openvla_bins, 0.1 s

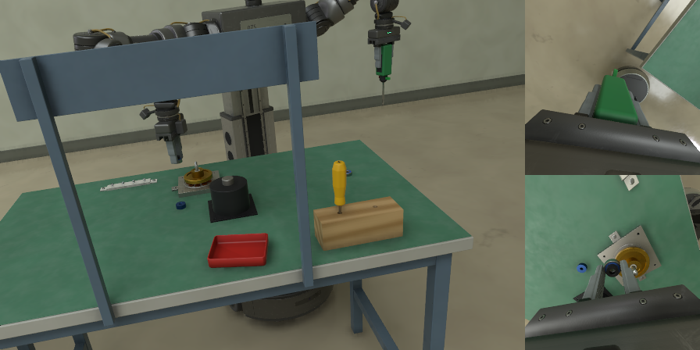R -257 -53 1321, 11 91 41, 21 -42 88, 28. L 436 -402 1585, 10 91 40, -86 28 -42, 42. Base. Camera 575, -10 -91 -41

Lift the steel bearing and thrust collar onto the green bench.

116 141 124 128 128 128 43 128 128 128 128 128 128 70 128 128 128
